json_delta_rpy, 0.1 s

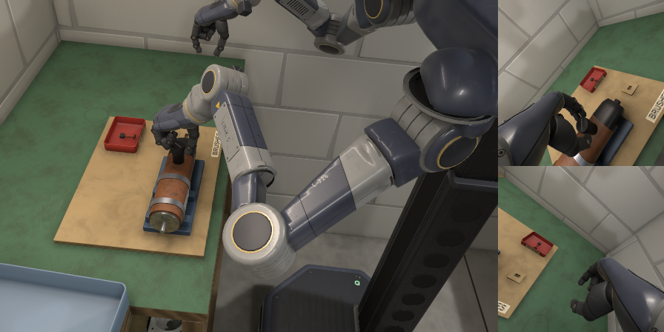R 483 -286 1054, 6 0 -100, 100 -5 6, 17, tips 15 25 124, 15 70 126, 7 44 74, -10 40 66, -21 39 59. L 503 12 990, 0 0 -100, -93 36 0, 32, tips 15 -23 124, 23 -70 125, 7 -70 125, -10 -40 64, -22 -40 57. Base. Camera 338 762 1685, 1 -72 -70, -99 -8 8

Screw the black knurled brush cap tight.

{"right": {"grip": 0.17}, "left": {"position": {"x": -0.1, "y": 0.0, "z": -0.3}, "rotation": {"roll": 0.1, "pitch": 0.0, "yaw": 11.8}, "ring": {"ring_x": 0.0, "ring_y": 0.0, "ring_z": 1.2}}}
